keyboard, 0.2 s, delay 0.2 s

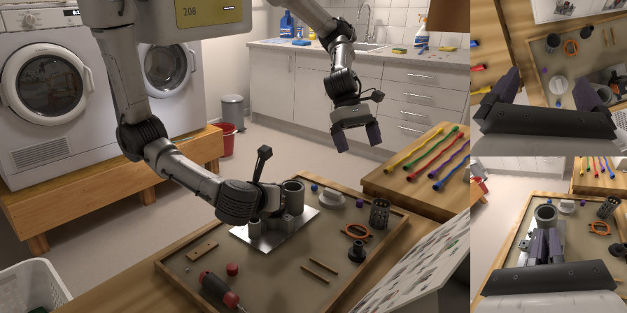R 79 434 699, 53 35 77, 84 -15 -52, 8. L 316 378 834, 20 80 -56, -94 0 -34, 94. Base. Camera 570, -2 43 90, 100 4 0

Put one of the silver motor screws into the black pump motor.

R> d2 f15 i1 x8
